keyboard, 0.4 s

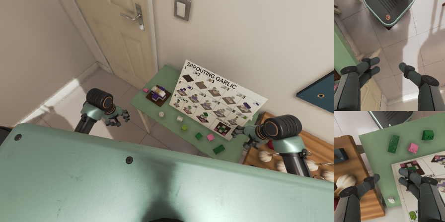R 360 628 152, -1 100 7, -70 -6 71, 41, tips 0 -30 145, 12 28 147, -12 28 147. L -254 664 257, 0 100 0, -86 0 -52, 42, tips 0 30 146, 12 -29 147, -12 -28 146. Base. Camera 1501, 0 90 43, 100 0 0

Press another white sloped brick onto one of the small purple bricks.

R> d62 r9 w13 e6 j3 z3 thumb 0 -1 0 index 0 2 0 middle 0 2 0
